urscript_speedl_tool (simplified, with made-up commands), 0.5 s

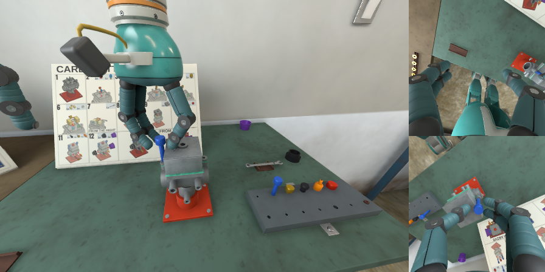R -71 113 196, 0 100 0, -95 0 32, 23, tips 0 -20 145, 12 20 146, -12 19 146. L -275 62 132, 1 100 1, 87 -1 49, 95, tips 0 56 146, 12 -55 147, -12 -56 147. Base. Head -9 29. Camera 283, 0 48 88, 100 0 0

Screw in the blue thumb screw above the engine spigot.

right: speedl(in_tool([0.001, -0.001, 0.000, 0.00, 0.00, -0.02]), a=5)
right: rq_move(224)
right: set_thumb([0.000, 0.008, 0.000])
right: set_index([0.000, -0.006, 0.000])
right: set_middle([0.000, -0.009, 0.000])
left: speedl(in_tool([0.000, 0.000, 0.000, 0.00, 0.00, 0.00]), a=5)
left: rq_move(64)
left: set_thumb([0.000, 0.000, 0.000])
left: set_index([0.000, 0.000, 0.000])
left: set_middle([0.000, 0.000, 0.000])
set_base([0.000, 0.000, 0.000])
set_head([0.00, 0.00])
